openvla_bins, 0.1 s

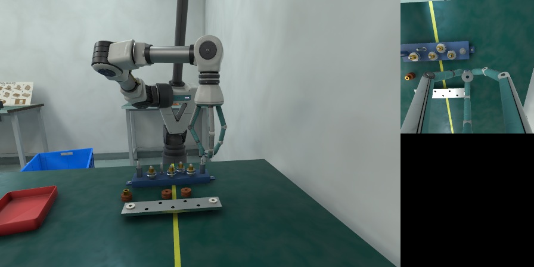R 26 58 665, 0 97 23, 91 9 -41, 24, tips 0 -17 199, 16 10 199, -16 10 199. Base. Camera 329, 0 -97 -24

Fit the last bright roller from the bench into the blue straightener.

108 127 134 128 126 127 13 128 128 128 128 128 128 128 128 128 128 128 128
